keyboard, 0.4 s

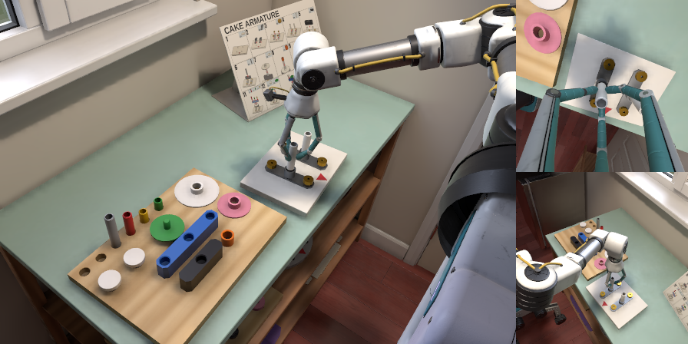R 139 726 842, -2 100 2, 65 0 76, 16, tips 0 -15 198, 12 7 198, -12 6 198. Base. Camera 830, 5 69 73, 100 -7 0

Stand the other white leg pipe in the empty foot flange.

> f16 x15
